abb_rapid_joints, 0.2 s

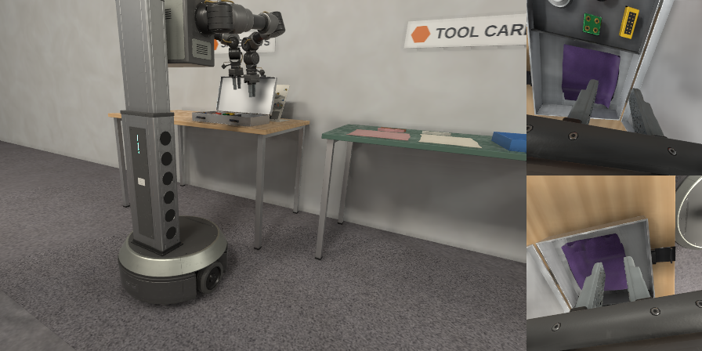R joints 99 12 -110 87 -71 4 73, 572 -109 987, 9 0 -100, -100 -4 -9, 26. L joints 102 -2 -116 58 -69 15 64, 665 69 1031, 16 1 -99, 99 4 16, 42. Torso joints 805. Base. Camera -963 -1070 1007, 84 47 -28, 50 -87 4
T_ROB_R: MoveAbsJ [98.6,11.8,-110.4,87.2,-70.6,4.3,73.2], vmax, fine, tool0;
T_ROB_R: g_MoveTo 26.5;
T_ROB_L: MoveAbsJ [101.7,-1.6,-116.0,57.7,-69.3,15.3,64.0], vmax, fine, tool0;
T_ROB_L: g_MoveTo 42.3;
Set_torso [805.0];
Set_base [0.0,0.0,0.0];

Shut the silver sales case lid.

T_ROB_R: MoveAbsJ [97.9,17.2,-109.1,105.0,-71.4,-6.1,84.8], vmax, fine, tool0;
T_ROB_R: g_MoveTo 1.1;
T_ROB_L: MoveAbsJ [103.9,-0.4,-116.3,56.6,-66.0,10.0,62.6], vmax, fine, tool0;
Set_base [-0.1,0.0,0.0];
